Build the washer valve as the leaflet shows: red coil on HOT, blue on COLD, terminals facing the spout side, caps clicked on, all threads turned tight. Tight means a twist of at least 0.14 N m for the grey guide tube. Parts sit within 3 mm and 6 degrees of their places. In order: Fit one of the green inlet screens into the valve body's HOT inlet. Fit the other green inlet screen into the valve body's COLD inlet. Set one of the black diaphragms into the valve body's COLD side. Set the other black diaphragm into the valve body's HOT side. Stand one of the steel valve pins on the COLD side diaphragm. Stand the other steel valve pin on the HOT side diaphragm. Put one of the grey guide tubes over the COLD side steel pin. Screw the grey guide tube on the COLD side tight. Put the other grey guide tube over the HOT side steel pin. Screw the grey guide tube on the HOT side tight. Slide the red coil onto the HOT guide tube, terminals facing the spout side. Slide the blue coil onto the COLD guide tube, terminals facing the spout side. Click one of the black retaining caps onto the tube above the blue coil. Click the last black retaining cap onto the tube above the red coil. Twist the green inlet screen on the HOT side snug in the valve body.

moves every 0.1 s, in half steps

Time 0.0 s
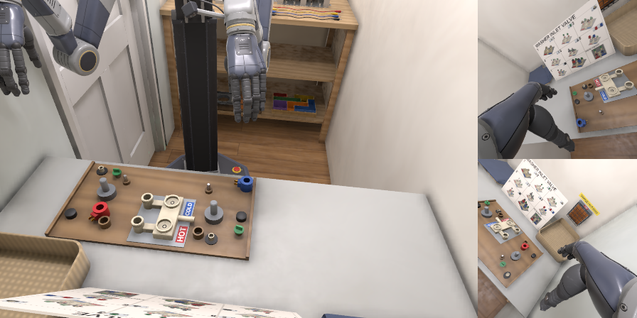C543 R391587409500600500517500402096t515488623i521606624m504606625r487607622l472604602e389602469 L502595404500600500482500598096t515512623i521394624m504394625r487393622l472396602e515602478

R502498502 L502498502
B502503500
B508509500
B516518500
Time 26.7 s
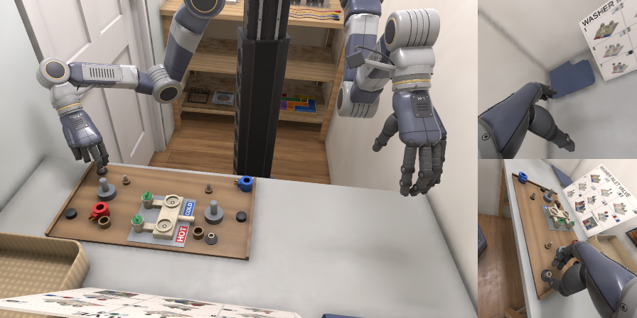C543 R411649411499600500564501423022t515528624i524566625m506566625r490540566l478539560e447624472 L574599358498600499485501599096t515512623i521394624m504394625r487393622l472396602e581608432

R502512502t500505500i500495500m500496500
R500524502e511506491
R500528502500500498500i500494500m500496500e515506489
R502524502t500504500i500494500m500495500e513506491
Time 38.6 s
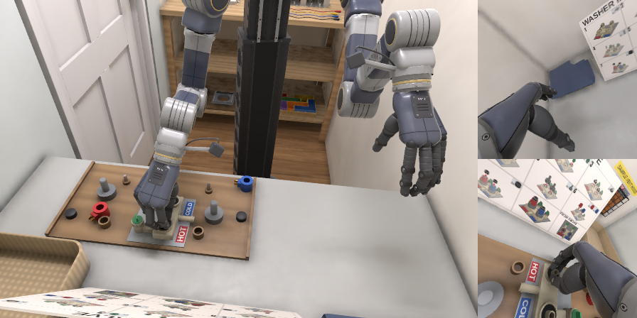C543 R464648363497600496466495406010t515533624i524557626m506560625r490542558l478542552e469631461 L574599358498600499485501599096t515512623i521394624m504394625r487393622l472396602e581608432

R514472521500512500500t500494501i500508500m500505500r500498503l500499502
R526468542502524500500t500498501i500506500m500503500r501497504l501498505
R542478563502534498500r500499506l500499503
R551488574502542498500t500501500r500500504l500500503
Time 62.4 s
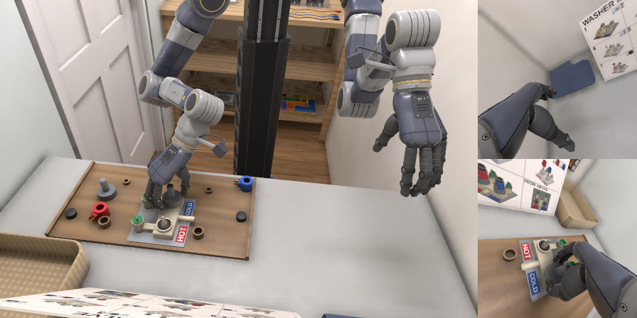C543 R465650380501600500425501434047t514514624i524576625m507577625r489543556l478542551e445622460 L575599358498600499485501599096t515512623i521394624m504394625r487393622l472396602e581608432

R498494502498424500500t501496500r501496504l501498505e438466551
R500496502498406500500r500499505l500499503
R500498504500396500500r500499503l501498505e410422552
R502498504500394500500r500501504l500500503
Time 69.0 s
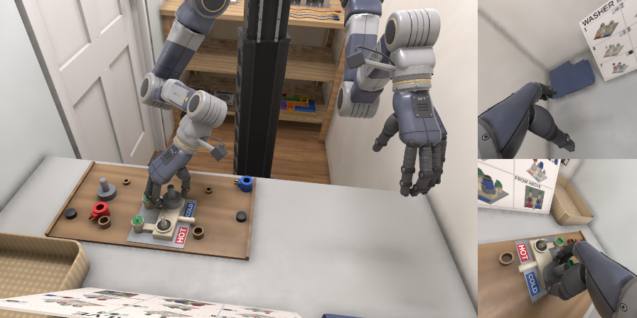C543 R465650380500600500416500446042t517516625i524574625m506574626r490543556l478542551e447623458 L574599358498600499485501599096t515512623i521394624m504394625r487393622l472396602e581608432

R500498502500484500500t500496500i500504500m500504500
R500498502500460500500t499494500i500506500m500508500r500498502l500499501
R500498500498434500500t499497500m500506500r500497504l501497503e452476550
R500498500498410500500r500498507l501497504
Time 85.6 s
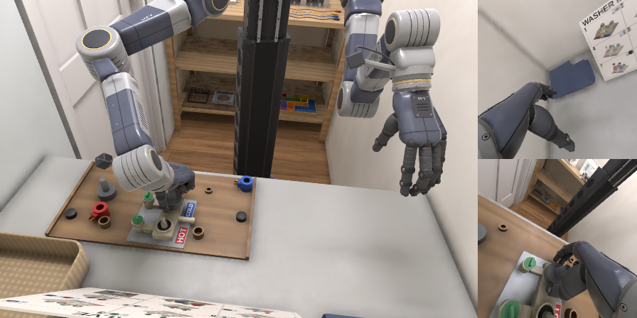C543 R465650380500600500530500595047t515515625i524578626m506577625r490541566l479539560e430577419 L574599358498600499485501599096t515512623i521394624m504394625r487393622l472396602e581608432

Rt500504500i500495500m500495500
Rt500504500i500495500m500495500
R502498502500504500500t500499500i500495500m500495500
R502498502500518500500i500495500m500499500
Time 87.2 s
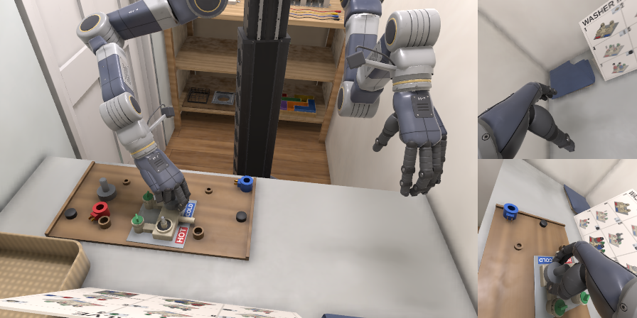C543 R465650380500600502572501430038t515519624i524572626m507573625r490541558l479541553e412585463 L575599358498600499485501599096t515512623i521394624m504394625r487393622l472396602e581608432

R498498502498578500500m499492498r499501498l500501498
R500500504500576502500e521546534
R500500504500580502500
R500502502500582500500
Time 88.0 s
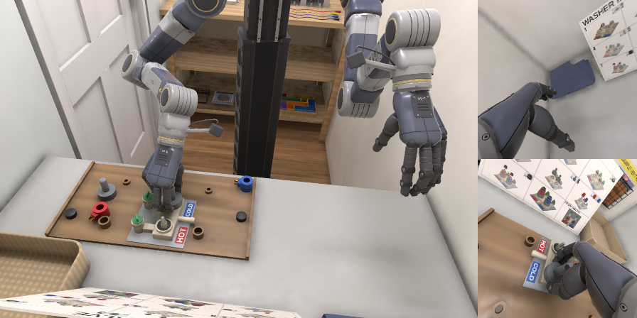C543 R465651380501600500463500407038t515519624i524572625m506573625r490542556l478542551e432613472 L575599358498600499485501599096t515512623i521394624m504394625r487393622l472396602e581608432

R498502504502562502500
R498502504500556502500
R498504504502552502500
R499504506502546502500
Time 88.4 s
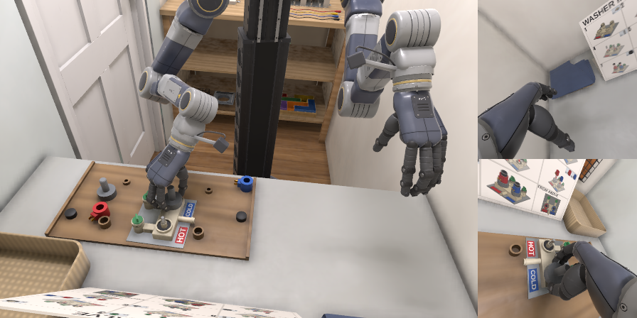C543 R465651380501600500432500427038t513519624i525571625m506573625r490542556l478542551e444622465 L575599358498600499485501599096t515512623i521394624m504394625r487393622l472396602e581608432

R499502506502542500500t505513498r500501500
R498502504502534500500
hold
Rt507513498
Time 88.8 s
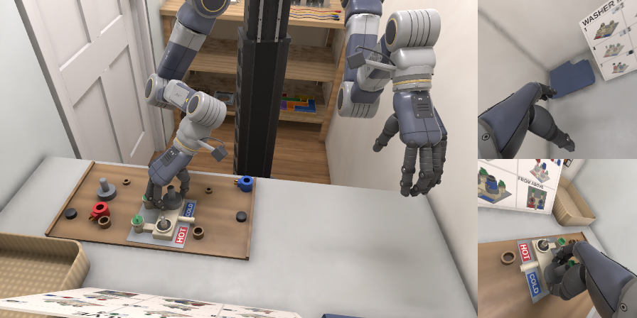C543 R465651380501600500417500444038t512519624i525571625m506572625r490543556l478542551e449624460 L575599358498600499485501599096t515512623i521394624m504394625r487393622l472396602e581608432

R500502504500502500500
Rt508514498
hold
R500502504502500500500t505508499i498495499m500496499
Rt501501500i500499500m500499500
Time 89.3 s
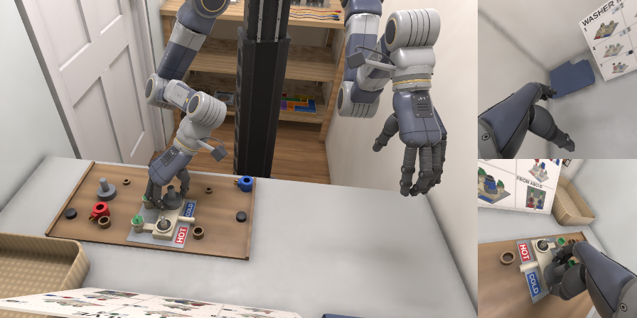C543 R465651380501600499417500445038t513519624i525572626m506572625r490543556l478542551e449624460 L574599358498600499485501599096t515512623i521394624m504394625r487393622l472396602e581608432

R502502502502498500500t499499500i500501500m500501500
R502502502t499498500i500502500m500503500
R502492502t500497500i500503500m500504500
R502470502500500500500t500494500i500507500m500507500r500499501l500499501
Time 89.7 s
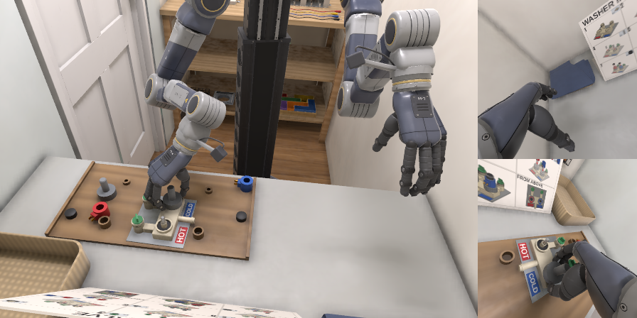C543 R465650380501600500417501444043t512516624i525575626m506575625r490543556l478542551e449624460 L574599358498600499485501599096t515512623i521394624m504394625r487393622l472396602e581608432

R502444502t502490500i500512500m500511500r500499504
R502422502t502493500i499510500l501498505
R502420502t502496500m500506500r500499507l501499503
R502440500l501499505
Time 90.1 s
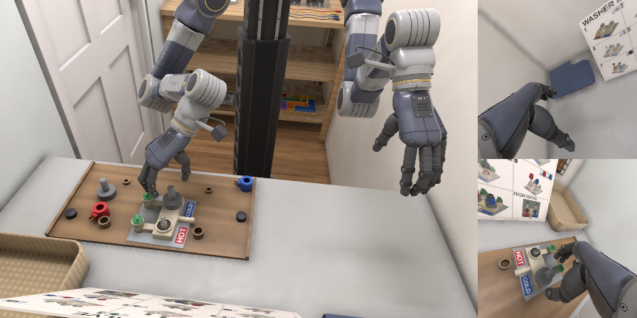C543 R465636380501600500417501444063t514508624i524586626m506586625r490541561l479540555e446621451 L574599358498600498485501599096t515512623i521394624m504394625r487393622l472396602e581608432

R504456498498500500500r500499505l500499504e530508477
R502466498t501500500r500500502l500499504e584538495
R500472504r500500501l500500502e606544501
R499472506e600530495
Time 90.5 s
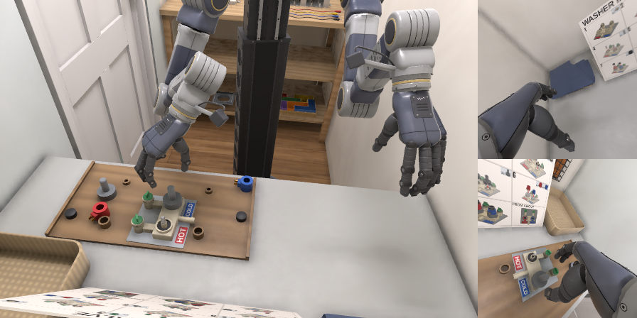C543 R465628379501600499417501444064t515507624i524587626m506586625r490540566l478539559e460626449 L574599358498600499485501599096t515512623i521394624m504394625r487393622l472396602e581608432

R499472506500500502500e588516490
R498472504e581508485
R498470504e573502480
R498480504e549496486
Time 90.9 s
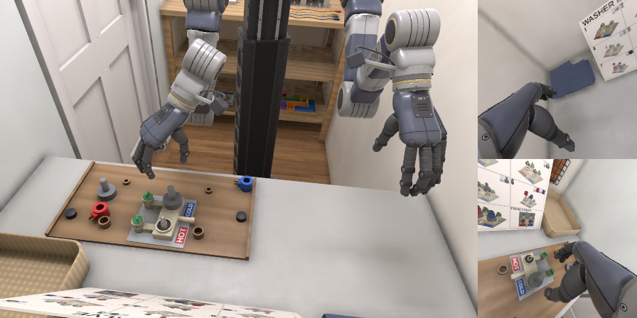C543 R465621380501600500417500444064t515507624i524587626m506586625r490540566l478539559e477628446 L574599358498600499485501599096t515512623i521394624m504394625r487393622l472396602e581608432

R500492502
hold
hold
R500498502502500500500
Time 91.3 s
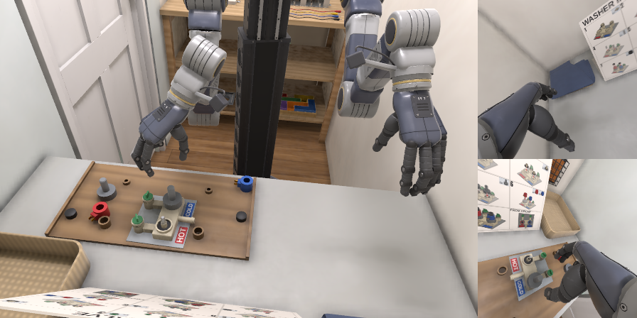C543 R465620380501600499417500444064t515507624i524587626m506586625r490540566l478539559e480628445 L574599358498600499485501599096t515512623i521394624m504394625r487393622l472396602e581608432

R500498500
R498498498500496500500
R496496494500492500500
R493494491500488498500e483496493
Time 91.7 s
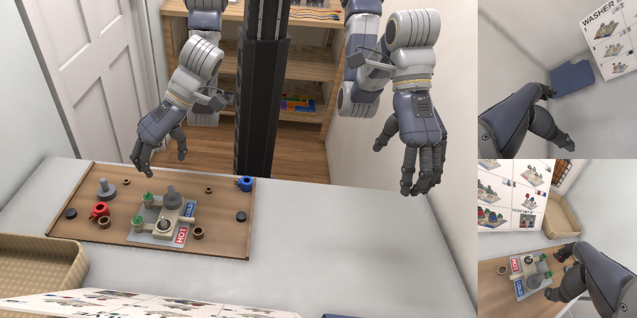C543 R464620379501600501419501441064t515507624i524587626m506586625r490540566l478539559e480628444 L575599358498600499485501599096t515512623i521394624m504394625r487393622l472396602e581608432

R491492487498484498500e475496492
R487490485498480498500e473496492
R485488485500478500500e471494490
R483488483500476500500e465492491
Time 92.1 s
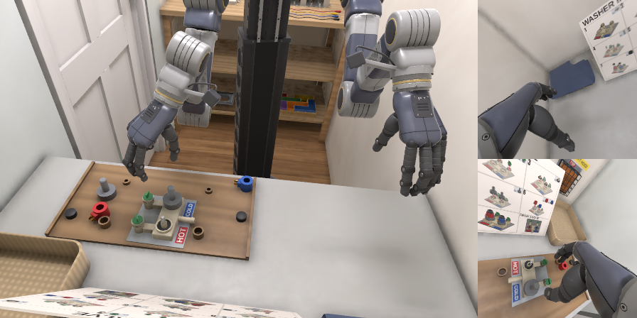C543 R461618375501600501429502429064t515507624i524587626m506586625r490540566l478539559e474627443 L575598358498600498485501599096t515512623i521394624m504394625r487393622l472396602e581608432

R479488484498472500500e459492495
R475486486498470500500e456492498
R473486490498468502500e452490502
R469486493498468504500e448490506
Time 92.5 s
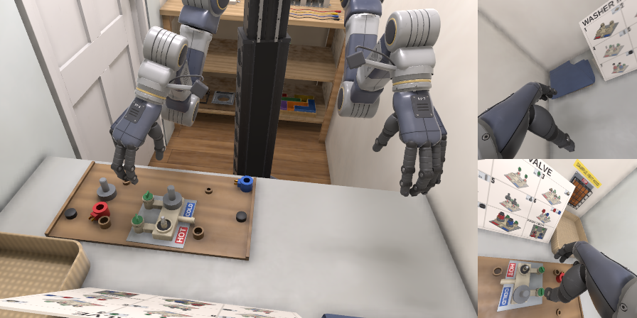C543 R455616372500600500448500415064t515507624i524587626m506586625r490540566l478539559e464625442 L574599358498600499485501599096t515512623i521394624m504394625r487393622l472396602e581608432

R468488497498466504500e445488513
R466490503500466504500e443488519
R465492509500468504500e444486527
R465494515500468504500e445486533
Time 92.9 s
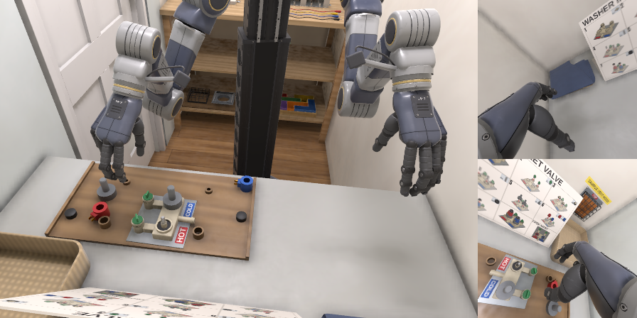C543 R447614372497600501471500404064t515507624i524587626m506586625r490540566l478539559e452622446 L574598358498600499485501599096t515512623i521394624m504394625r487393622l472396602e581608432

R466498521500468504500e447486539
R468500525500470502500e450486544
R468502529500472500500e454486546
R471504535502474500500e460486550
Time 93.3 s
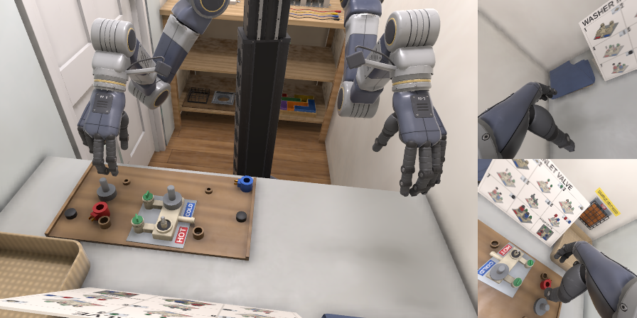C543 R440615377495600500490500400064t515507624i524587626m506586625r490540566l478539559e441619456 L574599358498600499485501599096t515512623i521394624m504394625r487393622l472396602e581608432

R475504536502476500500e466484551
R477504536500480498500e472484551
R481506536500482496500e476486550
R485506535500484496500e480488546
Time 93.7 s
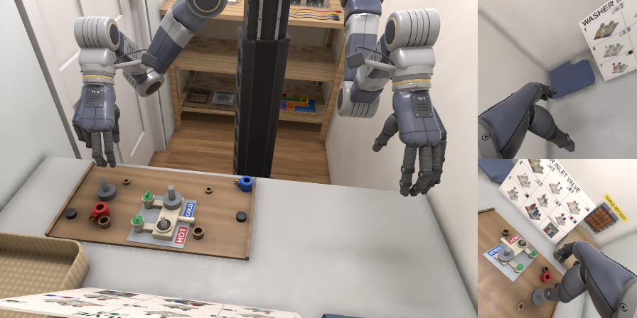C543 R435616385497600500508501400064t515507624i524587626m506586625r490540566l478539559e435616467 L574599358498600499485501599096t515512623i521394624m504394625r487393622l472396602e581608432

R487504533500486496500e485488541
R490504529500490496500e489490535
R492504525500492498500e492490529
R496502520500494498500e494492523
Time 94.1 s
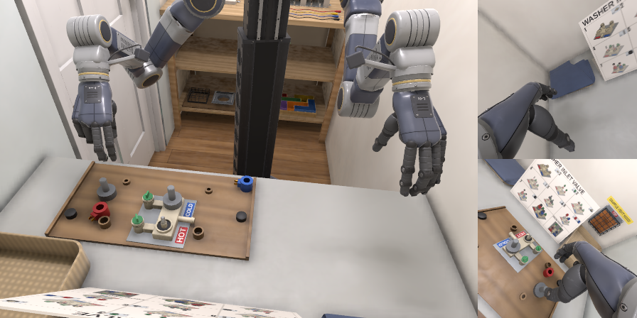C543 R432618391499600500516500401064t515507624i524587626m506586625r490540566l478539559e432614476 L574598358498600499485501599096t515512623i521394624m504394625r487393622l472396602e581608432

R497500514500496498500e497494514
R499500508500498498500e499496506
hold
hold
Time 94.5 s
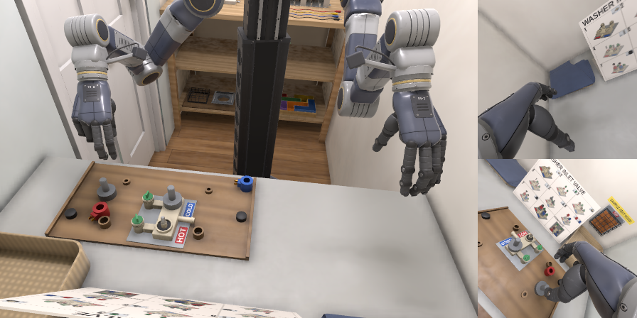C543 R432618392500600500517500401064t515507624i524587626m506586625r490540566l478539559e432613478 L574599358498600499485501599096t515512623i521394624m504394625r487393622l472396602e581608432

R502500502500496500500
R496508502500480500500e501502492
R488520501500460500500
R480534500500440500500
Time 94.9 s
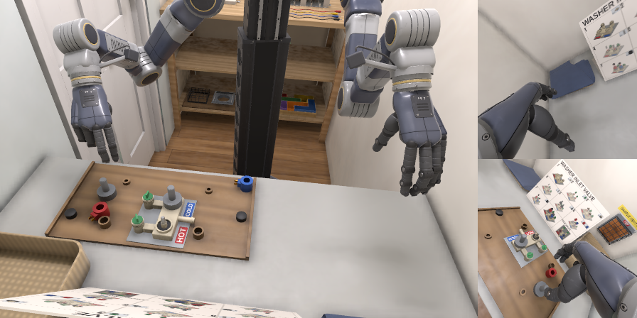C543 R430621392500600500538500407064t515507624i524587626m506586625r490540566l478539559e432613477 L574599358498600498485501599096t515512623i521394624m504394625r487393622l472396602e581608432

R474546498500426502500
R472554496498420500500
R472558496498418500500
R476556498498418502500
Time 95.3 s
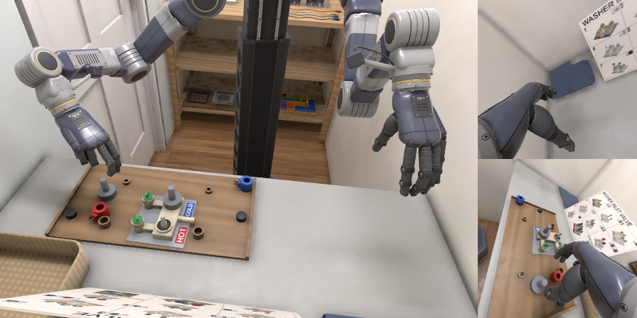C543 R424632391500600500579500439064t515507624i524587626m506586625r490540566l478539559e426607471 L574599358498600498485501599096t515512623i521394624m504394625r487393622l472396602e581608432

R482550500498422502500
R488538501500440500500e478468458
R496524500500462500500
R500512502498482502500
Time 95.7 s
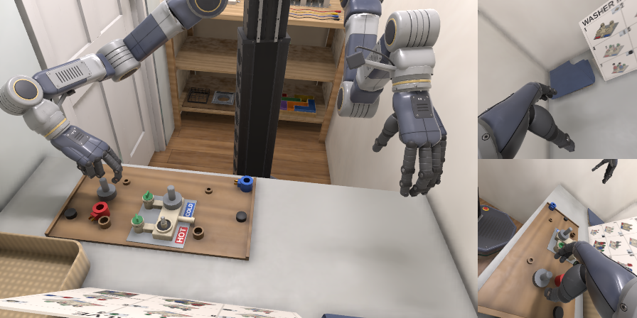C543 R421641390500600500598500481064t515507624i524587626m506586625r490540566l478539559e421601462 L574599358498600499485501599096t515512623i521394624m504394625r487393622l472396602e581608432

R502504504498494502500
R500500504500498500500
hold
hold
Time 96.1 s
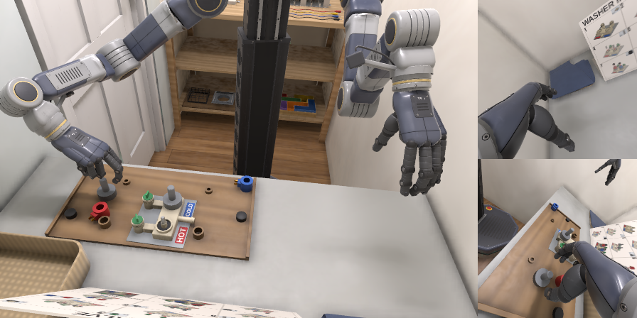C543 R421641390500600500598500483064t515507624i524587626m506586625r490540566l478539559e421601461 L574599358498600499485501599096t515512623i521394624m504394625r487393622l472396602e581608432

hold
R500522504t500505500i500496500m500495500
R501546506
R500558504500500502500t500505500m500495500
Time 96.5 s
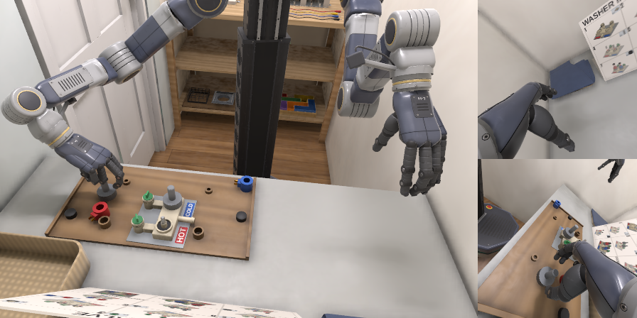C543 R421648391500600500598500483056t515511624i524583626m506582625r490540566l478539559e422603461 L574599358498600499485501599096t515512623i521394624m504394625r487393622l472396602e581608432

R500554502t500504500i500495500m500495500
R502540502t500504500m500495500
R502524502t500504500i500495500m500495500
Rt500504500i500494500m500495500
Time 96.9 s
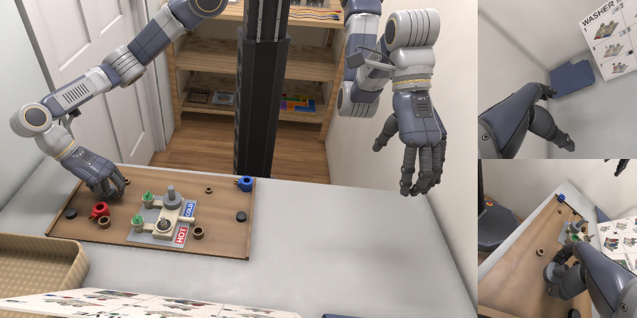C543 R421656391500600500598500483046t515516624i524578626m506576625r490540566l478539559e425605461 L574599358498600499485501599096t515512623i521394624m504394625r487393622l472396602e581608432

R500502502t500504500i500494500m500495500
Rt500504500i500494500m500495500
Rt500499500i500498500m501500500
Rt500504499i499497499m500498499
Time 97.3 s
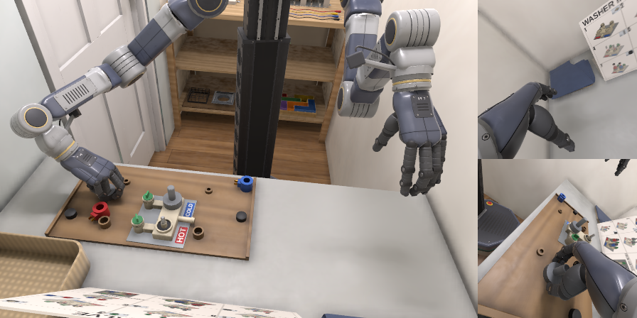C543 R421656391500600500598500483041t515517624i524574626m506573626r490540566l478539559e425605461 L574599358498600498485501599096t515512623i521394624m504394625r487393622l472396602e581608432

Rt501510499i499495499m500496499r500500497l501501498
R502492504t501514498i499494499m500494499
R504478502500498500500m500495499r500500497l501500497e492490501
R510452497500480500500t501514498i499492499m500493498r500500497l500500498e483474483
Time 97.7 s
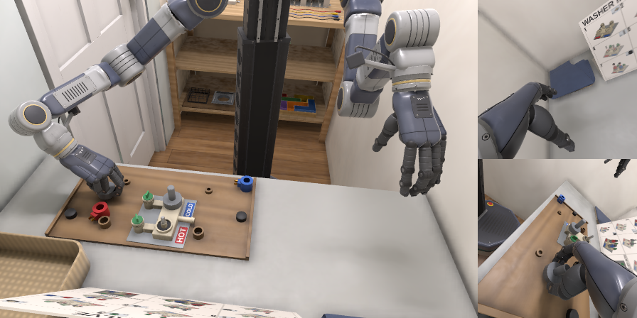C543 R421653391499600500599501485039t515519624i524573626m506573625r490540563l479540557e424605461 L574599358498600499485501599096t515512623i521394624m504394625r487393622l472396602e581608432

R519430490500460500500l500500498e477460462
R542428474500440500500r500500497l500500498e478448436
R563440460500426500500i499492498l501501498e479428416
R578460451500420500500r500501497l500501498e487414399
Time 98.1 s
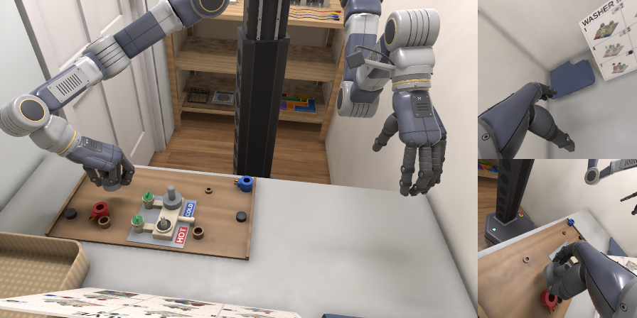C543 R431640384499600500595501533039t515519624i524573626m506572625r490540559l479540554e419593449 L574599358498600499485501599096t515512623i521394624m504394625r487393622l472396602e581608432

R584478447500420500500e511420389
R588490444500420500500r500501498l500500498e538436382
R588496444500422498500e562458384
R588500446500422498500e581472393
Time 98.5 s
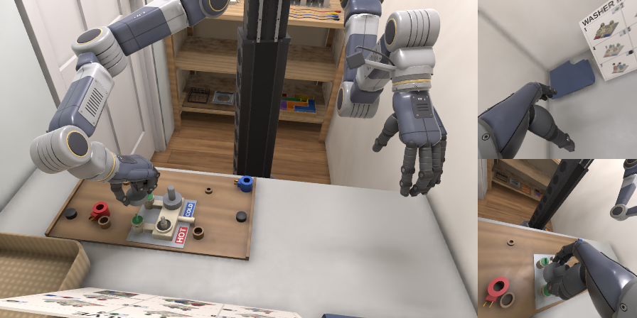C543 R447638372500600500565500576039t515519624i524573625m506572625r490541557l478541552e426579424 L574599358498600499485501599096t515512623i521394624m504394625r487393622l472396602e581608432

R584502449498424500500r500501499l500501499e592476400
R567504458498440500500
R546504474498462500500
R523504488498482500500
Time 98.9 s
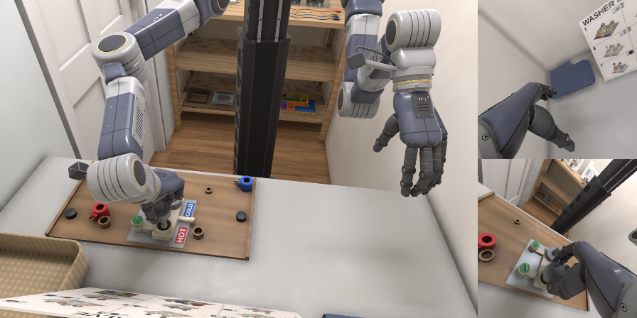C543 R463639362500600500524500597038t515518624i524573625m506572625r490542556l478542551e442576408 L575599358498600499485501599096t515512623i521394624m504394625r487393622l472396602e581608432

R508502497500494500500
R502500502500498500500
hold
hold
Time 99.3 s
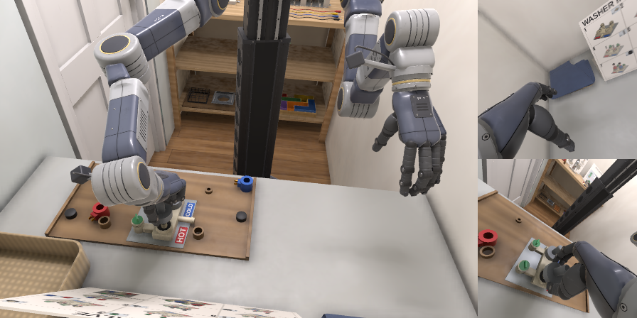C543 R463640362501600500523500597038t515518624i524573625m506572625r490542556l478542551e444576407 L574599358498600499485501599096t515512623i521394624m504394625r487393622l472396602e581608432

R502502504
R502508504
R500514504
R500516504
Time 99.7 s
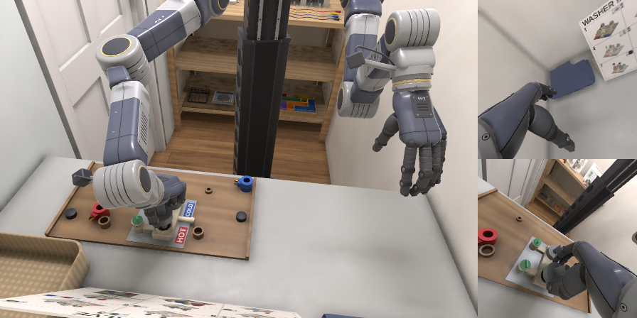C543 R463642362501600500523500597038t515519624i524573625m506572625r490542556l478542551e444577407 L574599358498600499485501599096t515512623i521394624m504394625r487393622l472396602e581608432

R502516504
R502516502
R502518502
R502518504
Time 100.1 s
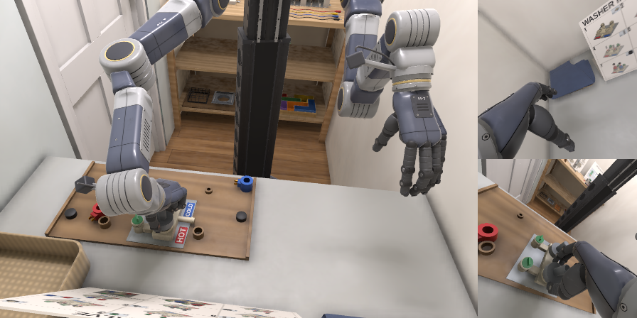C543 R463646362501600500523500597038t515518624i524573625m506572625r490542556l478542551e446578407 L574599358498600499485501599096t515512623i521394624m504394625r487393622l472396602e581608432

R502516504
R500514504
R500510502
R502504502500504500500
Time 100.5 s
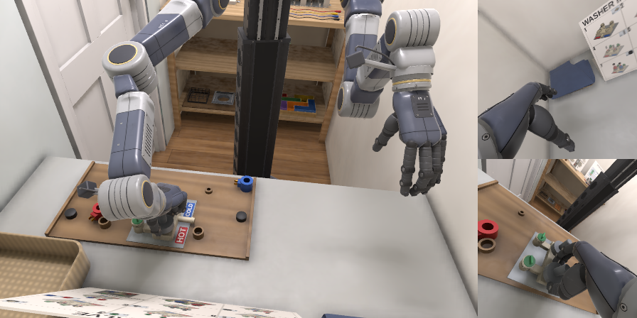C543 R463649362500600500523500597038t515519624i524573625m506572625r490542556l478542551e447580407 L574598358498600498485501599096t515512623i521394624m504394625r487393622l472396602e581608432

R502502502500524502500
R502502502500550500500
R502502502500578500500e461514533
R502502502500596500500
